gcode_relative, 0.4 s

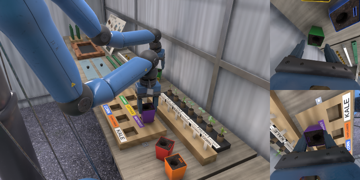R 428 17 953, 0 0 -100, -100 2 0, 56. L 620 450 950, 20 27 -94, -81 59 0, 67. Base. Camera 218 -656 1457, 20 84 -50, 97 -23 -1

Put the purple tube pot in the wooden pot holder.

T1 G91 G1 X6.7 Y16.3 Z-1.5 A-0.2 B0.1 C9.1 S52.6
